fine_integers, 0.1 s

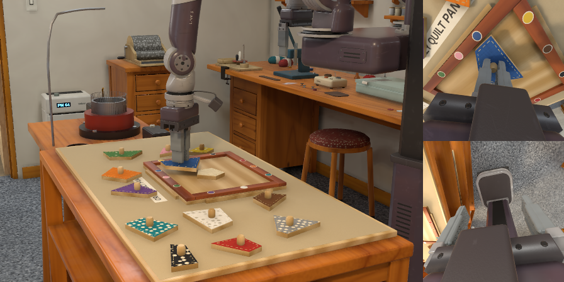R 349 -26 1103, 0 0 -100, 0 -100 0, 94. L 214 505 901, 0 0 -100, 37 -93 0, 13. Base. Camera -832 1272 1281, 75 -61 -26, -63 -77 0
34888,-2647,110304,31399,1,-28,9400,21439,50509,90090,-30847,-5940,-31,1272,0,0,0

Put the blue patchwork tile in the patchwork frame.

34875,-2638,110309,31409,0,-14,9400,21505,50578,89637,-30843,-5942,-35,0,1,2,0
